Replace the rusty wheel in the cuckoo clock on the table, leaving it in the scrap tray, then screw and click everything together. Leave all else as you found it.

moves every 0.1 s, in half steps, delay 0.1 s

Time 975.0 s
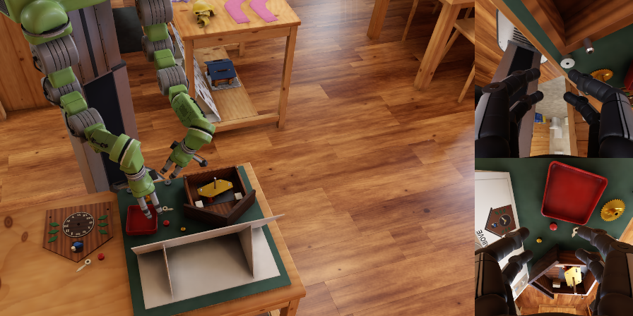C546 R443780476516599504462503592065t519459647i518540647m482540647r482460647e386746526 L451793527454588514469499405035t518525646i518475647m482476647r482523646e447740589

R595508568496490507500 L587486557497500489500
R594508567496488507500 L589490554498500490500
R594508567497488509500 L591492550498502490500
R594506567497490509500e540494502 L595490540500502492500e530464503
R594510567499490507500e572484508 L596484530500500492500
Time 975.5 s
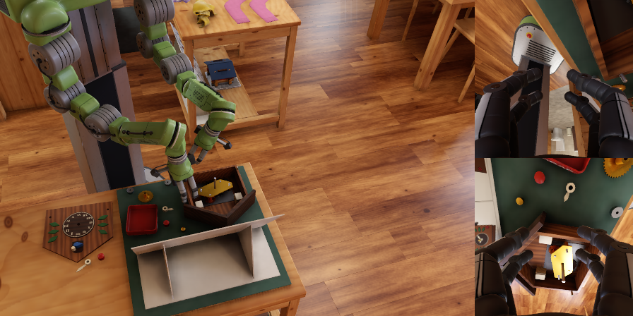C546 R468783493506600502453502588065t519459647i518540647m482540647r482460647e401743529 L474790541463592511468499405033t518525646i518475647m482476647r482524647e452733595

R590516562499490507500e572484508 L594470523498500490500
R578526554497490506500e567488508 L591464523498500487500
R554536539497492503500e531494508 L587458521497500486500e535480495
R529540522 L581458519497500486500
R510526510 L570462516495502487500
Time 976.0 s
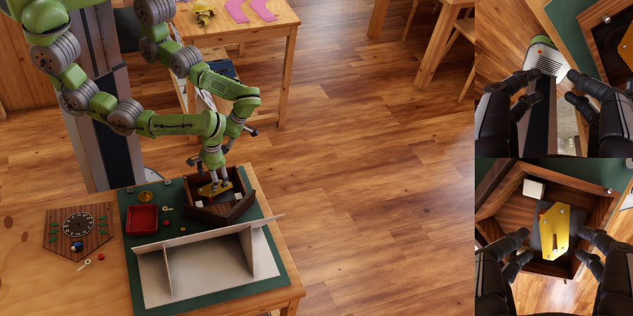C546 R487790507499600499446500584065t519459647i518540647m482540647r482460647e415740532 L499783547471595509469499405033t518525646i518475647m482476647r482524647e461726594

R500508500501500499500 L554470513497502489500
L529484508
L509494503
hold
hold
